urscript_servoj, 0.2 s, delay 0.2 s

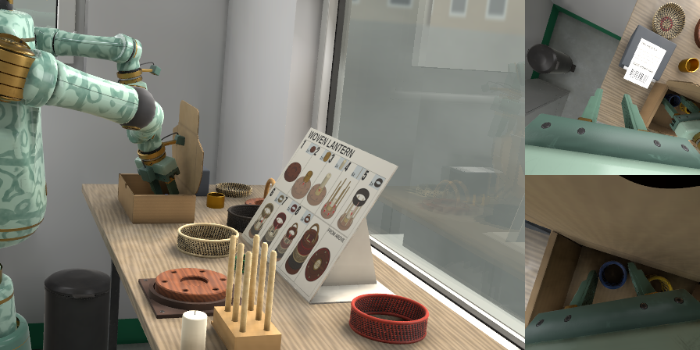R joints 81 -23 -107 56 80 -70 79, 469 215 25, 38 20 -90, 51 -86 2, 55. L joints 107 86 -101 115 109 -94 70, 425 447 181, 24 5 -97, 20 -98 0, 35. Torso joints 362. Base. Camera 53 -1768 535, 31 93 -21, 95 -30 8
servoj([1.4074, -0.4010, -1.8728, 0.9688, 1.4027, -1.2199, 1.3826]) # right
rq_move(128) # right
servoj([1.8635, 1.4964, -1.7667, 2.0074, 1.9033, -1.6410, 1.2220]) # left
rq_move(174) # left
set_torso([0.362])
set_base([0.000, 0.000, 0.0000])

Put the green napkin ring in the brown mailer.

servoj([1.5569, -0.2834, -1.8425, 1.2375, 1.5079, -1.3272, 1.5213]) # right
servoj([1.8658, 1.4968, -1.7650, 2.0088, 1.9063, -1.6453, 1.2243]) # left
set_torso([0.361])
set_base([0.000, 0.000, -0.0001])
